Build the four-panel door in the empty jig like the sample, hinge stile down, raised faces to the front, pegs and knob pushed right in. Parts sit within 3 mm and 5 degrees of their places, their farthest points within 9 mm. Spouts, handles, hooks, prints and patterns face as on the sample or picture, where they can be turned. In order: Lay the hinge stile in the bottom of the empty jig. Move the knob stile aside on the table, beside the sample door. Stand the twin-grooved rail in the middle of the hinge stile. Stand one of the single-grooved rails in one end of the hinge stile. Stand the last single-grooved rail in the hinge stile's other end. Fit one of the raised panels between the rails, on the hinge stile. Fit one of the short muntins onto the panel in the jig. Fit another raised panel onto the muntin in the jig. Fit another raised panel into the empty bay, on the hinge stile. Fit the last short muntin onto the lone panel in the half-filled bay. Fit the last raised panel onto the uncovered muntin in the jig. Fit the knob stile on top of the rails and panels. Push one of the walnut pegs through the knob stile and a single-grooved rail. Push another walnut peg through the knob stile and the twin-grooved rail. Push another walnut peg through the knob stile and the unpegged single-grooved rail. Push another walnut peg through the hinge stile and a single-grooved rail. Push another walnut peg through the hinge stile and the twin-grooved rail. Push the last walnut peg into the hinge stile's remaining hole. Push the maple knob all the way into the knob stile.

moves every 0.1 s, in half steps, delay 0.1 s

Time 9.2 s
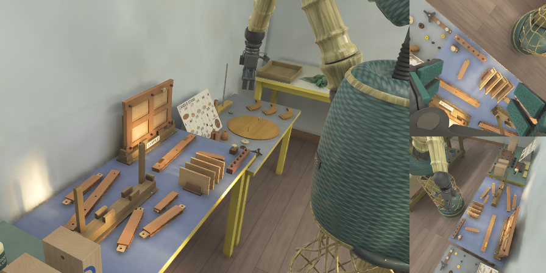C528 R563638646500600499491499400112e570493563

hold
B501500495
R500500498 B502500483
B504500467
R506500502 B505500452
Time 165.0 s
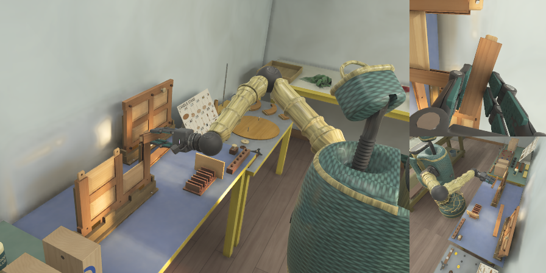C528 R468667561412515546495403522033e583624633

R423496476529498512500
R438508501519498509500
R459514514
R479510515
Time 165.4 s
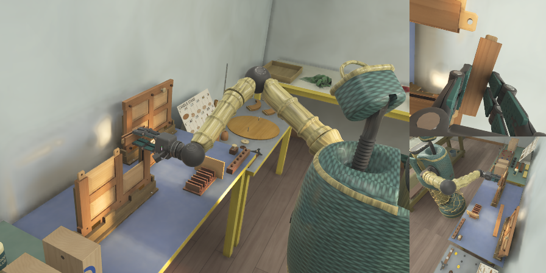C528 R453667556411500546503400504033e569622622

R490506509
hold
hold
R500500502
hold
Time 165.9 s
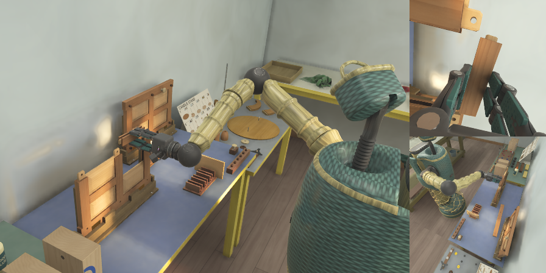C528 R451668558411500546502400505033e568623622

hold
hold
hold
R502500500
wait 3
R500504500
R500510500
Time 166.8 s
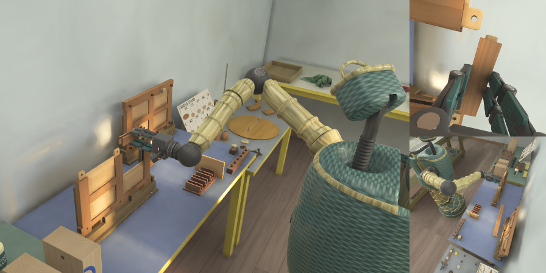C528 R451668558411500546502400505033e568623622

R500518500
R500524500500500498500
R500520500
R500514500
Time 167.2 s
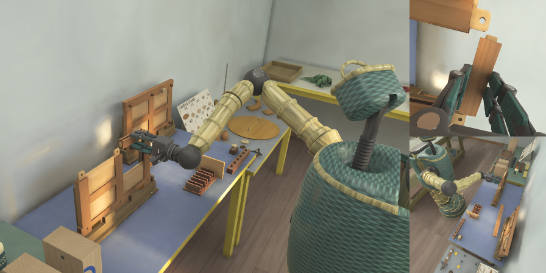C528 R451672558411501546502400505033e567625622

hold
hold
hold
hold
hold
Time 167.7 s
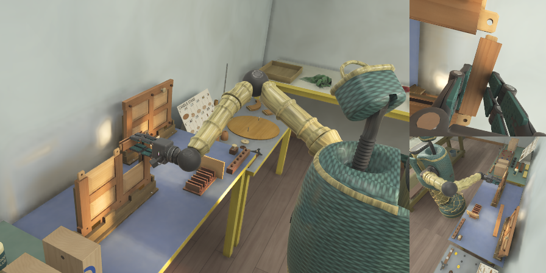C528 R451673558411501546501400505033e567626622

R500502498
R500504498
R500508498
R500510498
R500510498502500500500
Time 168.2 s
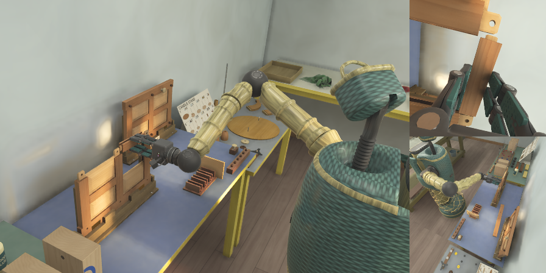C528 R451675558411501546501400505033e566627622

R500510498504500498500
R500510500504500498500
R500514500504502496500
R500518500504502496500
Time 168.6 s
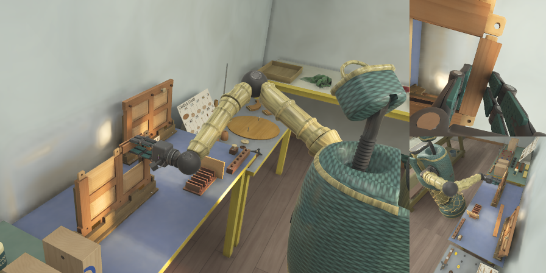C528 R451676558411500546501400502033e566627621

R500516500504500496500
hold
R500506500
hold
hold
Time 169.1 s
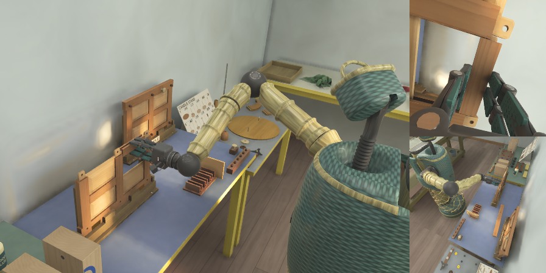C528 R451678558411500546499400500033e565627621

R500508502
R500516502
R500536502e490526503
R500558502e484540503
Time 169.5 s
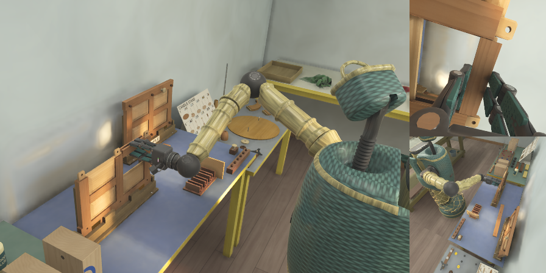C528 R451680558411500546500400499033e564628621

R500576502
R500580502
R500570502
R500556502
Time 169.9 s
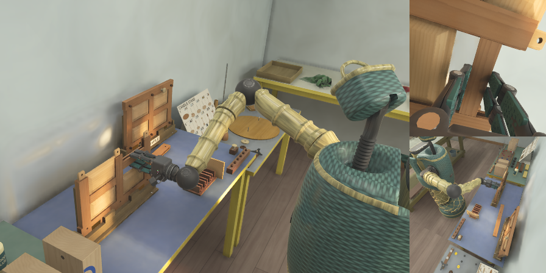C528 R451694558411500546500400499033e560636620

R502542502
R502532502
R502522502
R502514502
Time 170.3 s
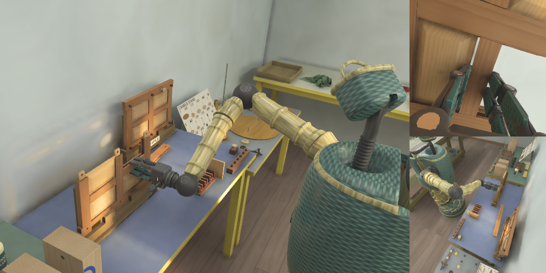C528 R451701558411500546500400499033e558641620

hold
hold
R500504502498500500510
R500500500500500500507
R500498500
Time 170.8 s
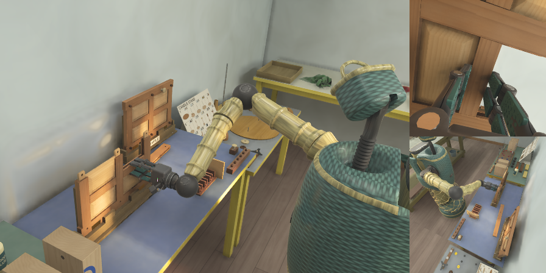C528 R451702558411500545500400500033e558641620

R500494500
R500494500
hold
hold
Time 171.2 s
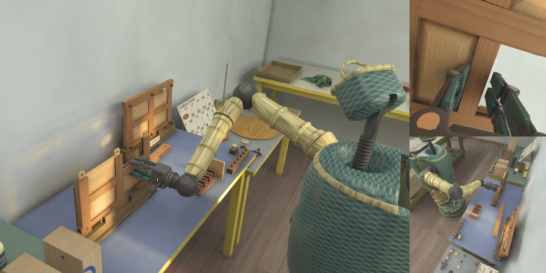C528 R451701558411500546499400499040e558641620

hold
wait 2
R504500496
R512500493
R525500489496500498500
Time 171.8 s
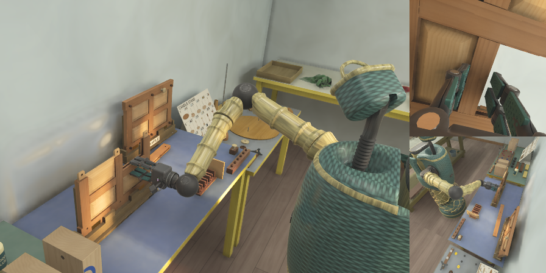C528 R451701558411500546499400500040e558641620

R537500486490500497500
R550498493480502495500
R556498505470502492500
R559498519465504488500
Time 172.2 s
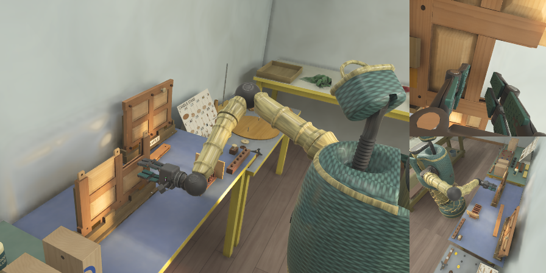C528 R460701556411509546496401511040e561641623

R558498527463504488500
R554498533463506488500e571516556
R550498537463508488491
R548498541465508488500
